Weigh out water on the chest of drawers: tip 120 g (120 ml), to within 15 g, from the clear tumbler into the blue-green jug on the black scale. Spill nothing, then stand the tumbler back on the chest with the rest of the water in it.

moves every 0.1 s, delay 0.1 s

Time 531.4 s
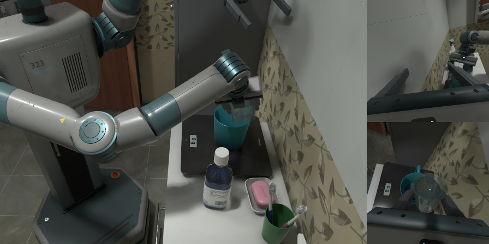C541 R550650435529581550595472489076e454619372 L567590466543532415410517461128e492520471

hold
hold
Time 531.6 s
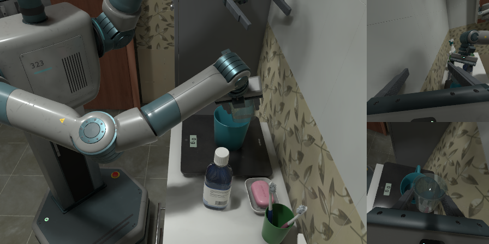C541 R550650435529581550595472489076e454619371 L566590466543532415410517461128e492520471

hold
hold
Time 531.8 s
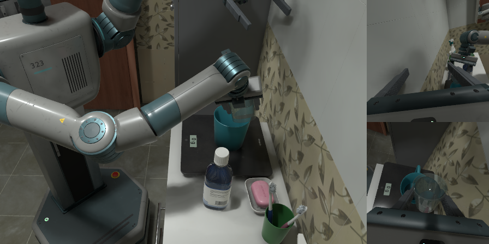C541 R550650435529581550595472489076e454619371 L567590466543532415410517461128e492520471

hold
hold
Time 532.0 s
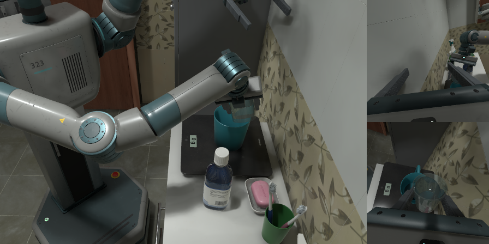C541 R550650435529581550595472489076e454619371 L567590466543532415410517461128e492520471

R498498497498500499500
R498499494495500498500
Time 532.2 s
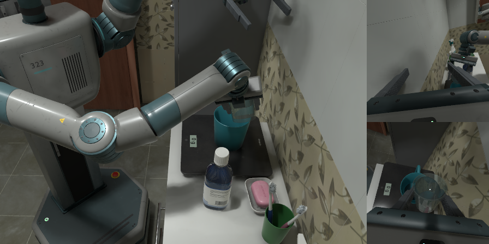C541 R550650435530582549595472489076e454619371 L567590466543532415410517461128e492520471

R499501493492500496500
R499502494490500495500
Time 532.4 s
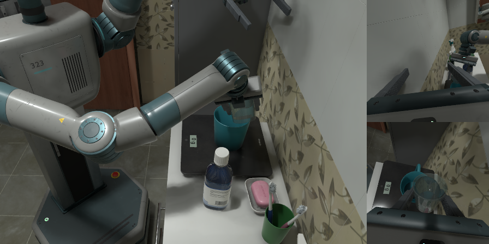C541 R550650434531583546595470490076e454619371 L567590466543532415410517461128e492520471

R500501495488500495500
R500500496487500495500
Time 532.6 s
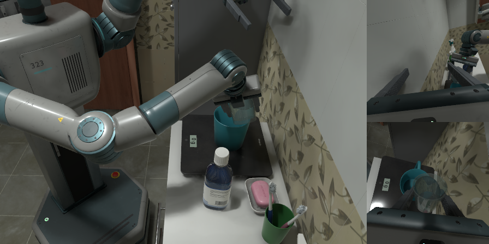C541 R551651433534585541594467492076e454618370 L566590466543532415410517461128e492520471

R500498496487500495500
R500498496488500495500e501493503
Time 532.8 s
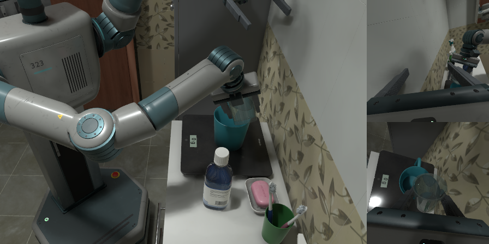C541 R551652432536587534593463495076e454615370 L566590466543531415410517461128e492520471

R500497495490500495500
R500497495491500496500
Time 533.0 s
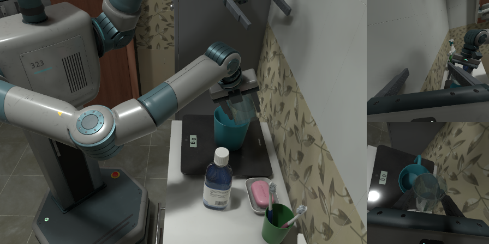C541 R551651431539588528592460497076e454614371 L566590466543531415410517461128e492519471

R500497495493500497500
R499496496495500498500
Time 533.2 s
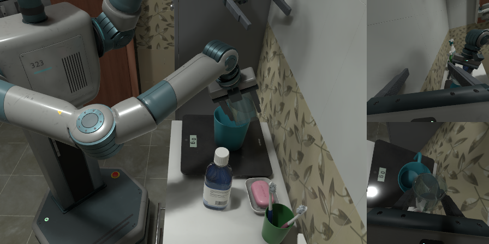C541 R552651430541588524591458499076e454613371 L566590466543532415410517461128e492519471

R499497497496500498500
R499497497496500498500
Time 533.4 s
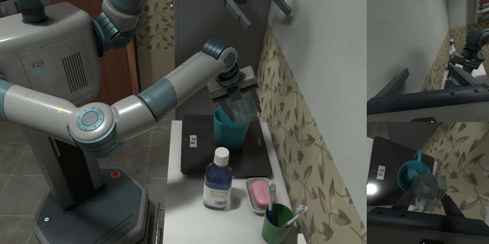C541 R552651430542588521590457501076e454613371 L567590466543532415410517461128e492520471

R499497498496500498500
R499497498496500498500
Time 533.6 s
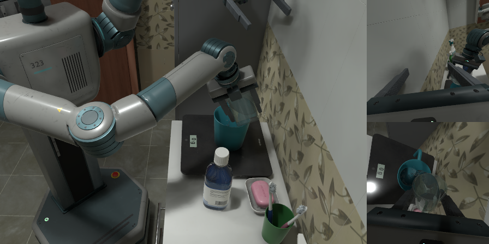C541 R552651429542588520590456501076e454612371 L567590466543532415410517461128e492520471

R499497499496500498500
R498497499496500498500
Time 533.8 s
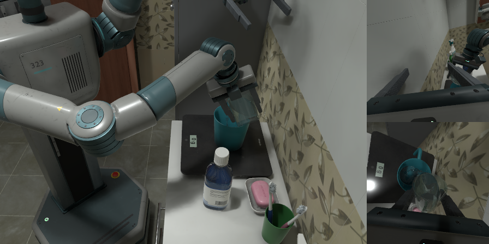C541 R552651429543588518590455502076e454612371 L566590466543532415410517461128e492520471

R498498499496500498500
R498498499496500498500
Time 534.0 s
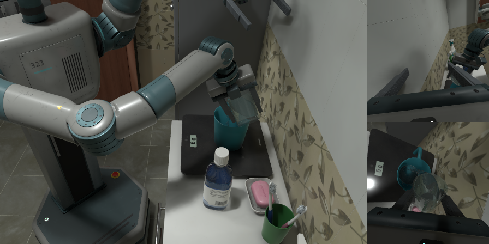C541 R552651429545588515589454504076e454611371 L566590466543532415410517461128e492520471

R498498499496500498500
R498497500496500498500
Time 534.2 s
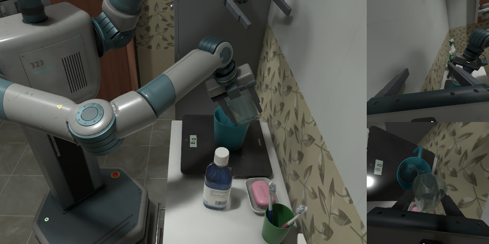C541 R552651429545588513589454504076e454611371 L566590466543532415410517461128e492520471

R498497500496500498500
R499497499496500498500
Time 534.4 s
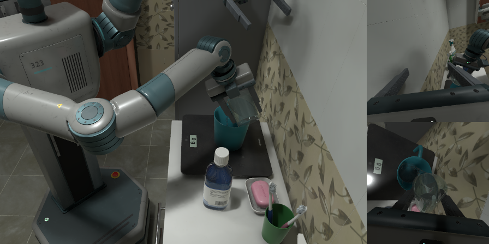C541 R552651429546588511588453506076e454610371 L566590466543532415410517461128e492520471

R499498499496500498500
R498498499496500498500
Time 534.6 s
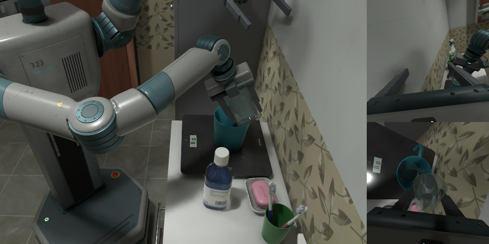C541 R552651429548588509587452507076e454609371 L566590466543532415410517461128e492520471

R498498500496500499500
R498498500496500499500
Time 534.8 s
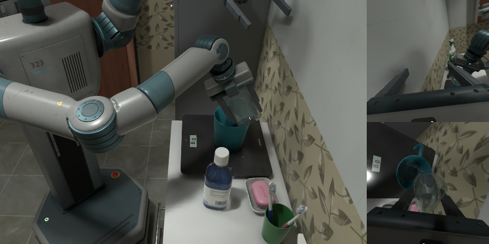C541 R552651429548587507587451508076e454609371 L567590466543532415410517461128e492520471

R498498500496500498500
R498498499496500498500
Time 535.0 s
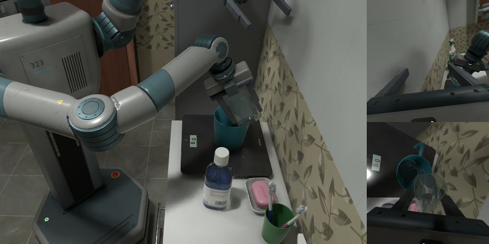C541 R552651429549587505586451509076e455608372 L567590466543532415410517461128e492520471

R498498499496500498500
R498498499496500498500
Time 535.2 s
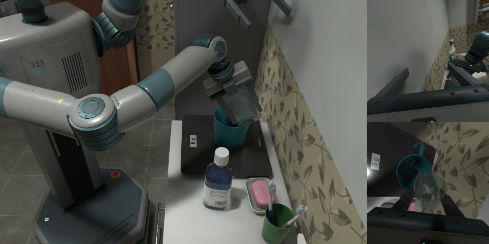C541 R552651428550587503586450510076e455608372 L566590466543532415410517461128e492520471

R498498500496500498500
R498498500496500498500
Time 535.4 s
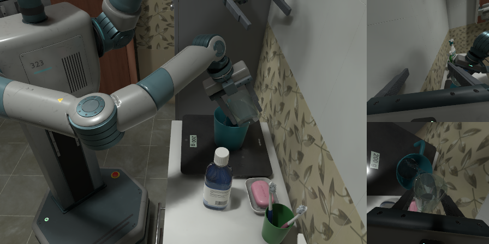C541 R552651428551586501585449512076e455608372 L566590466543532415410517461128e492520471

R499498500496500498500
R499498499496500498500
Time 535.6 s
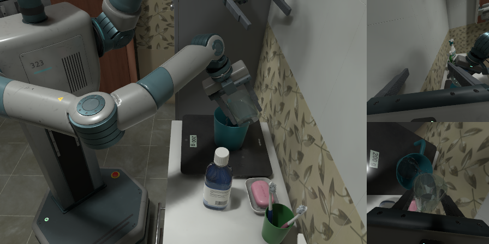C541 R553651428552586499585449512076e455607373 L566590466543532415410517461128e492520471

R498497499496500498500
R498497500496500499500
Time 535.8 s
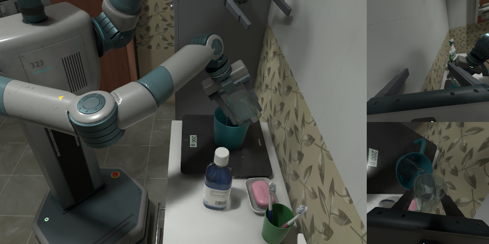C541 R553651428553585497584448514076e455607373 L567590466543532415410517461128e492520471

R498497500497500499500
hold
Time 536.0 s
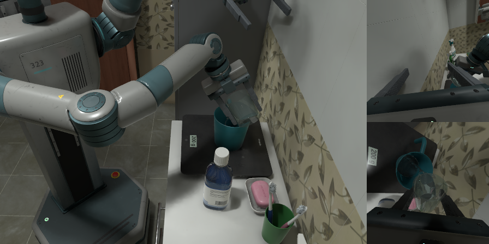C541 R553651428553585496584448515076e455606373 L566590466543532415410517461128e492520471

R498498500501500500500
R498498501505500502500
